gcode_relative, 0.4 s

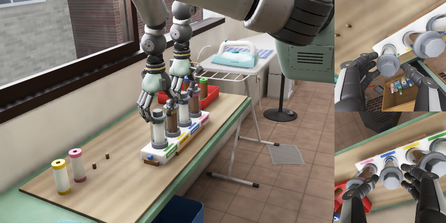R 488 -48 985, 0 0 -100, 27 96 0, 59, tips 0 -36 145, 23 32 146, 0 40 147, -23 33 146. L 487 132 986, 0 0 -100, -57 -82 0, 59, tips 0 36 144, 23 -35 146, 0 -41 147, -23 -30 146. Base. Camera -44 979 1424, 47 -79 -39, -87 -49 -6

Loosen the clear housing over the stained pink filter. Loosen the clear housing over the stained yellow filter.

T1 G91 G1 X0.1 Y-1.6 Z38.4 A0.1 B0.0 C-1.0 S86.4
T1 M100 (thumb) 0.0 -8.9 0.1
T1 M100 (index) 0.0 8.6 0.3
T1 M100 (middle) 0.0 9.3 -0.9
T1 M100 (ring) 0.0 8.4 0.2
T2 G91 G1 X0.0 Y-2.3 Z38.3 A0.0 B0.0 C0.0 S85.4
T2 M100 (thumb) 0.0 8.0 -0.3
T2 M100 (index) 0.0 -8.2 0.1
T2 M100 (middle) 0.0 -6.0 -0.5
T2 M100 (ring) 0.0 -10.3 -0.2
